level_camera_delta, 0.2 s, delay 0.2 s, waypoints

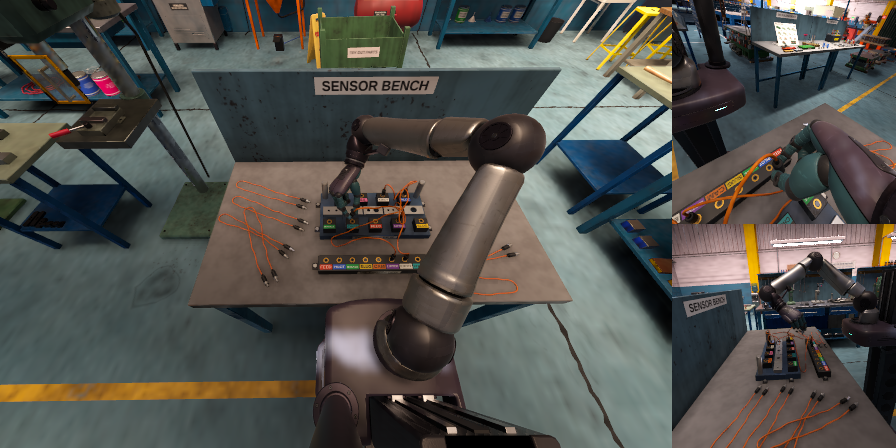R 46 550 390, 25 87 -43, -83 -4 -56, 3, tips 16 33 124, 17 57 126, 6 45 63, -10 43 56, -22 42 51. Base. Head 0 57. Camera 763, 0 84 54, 100 0 0

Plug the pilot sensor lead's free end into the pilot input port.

R462611430485478473497t503517494i502483493m500500500r500500500l500500500 B500499500
